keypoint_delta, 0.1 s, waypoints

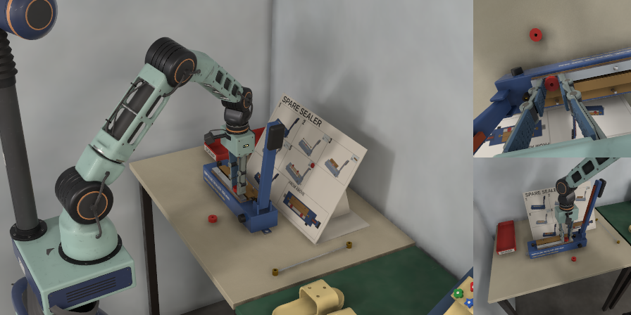R 5 1086 1743, 1 100 1, -49 0 87, 26. Camera 1979, 0 50 87, 100 0 0

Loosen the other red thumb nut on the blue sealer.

R500500500495500533500501461
